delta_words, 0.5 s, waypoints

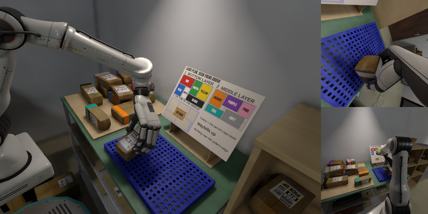R -64 500 550, -44 88 -19, 73 23 -65, 68, tips 22 21 177, 30 110 178, 6 110 178, -18 109 173, -39 106 155. Base. Camera 625, 4 51 86, 100 -8 0

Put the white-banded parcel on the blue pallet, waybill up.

R right 1 down 24 away 2 tipnear 17 cw 7 tipleft 2 close 15t500517498i499489499m500494499r500498500l500500500 B500500500
